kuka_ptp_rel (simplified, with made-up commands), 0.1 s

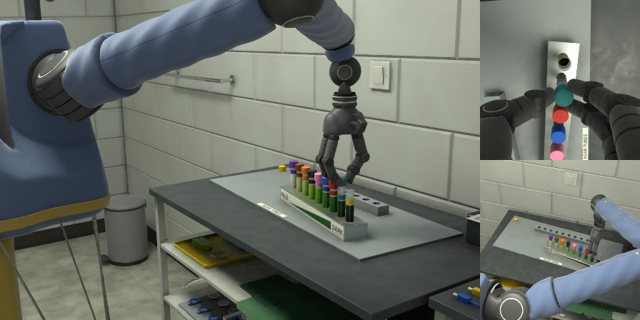R joints 131 60 -132 112 -78 15 -31, 667 -476 155, 0 0 -100, -98 22 0, 13, tips 0 -16 176, 15 18 177, -15 20 177. Torso joints 629. Camera -297 -1522 523, 52 83 -22, 84 -54 -3

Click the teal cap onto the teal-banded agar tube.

PTP_REL {A1 -0.33, A2 0.05, A3 -0.02, A4 -0.02, A5 0.22, A6 -0.26, A7 0.00}
GRIP(0.4)
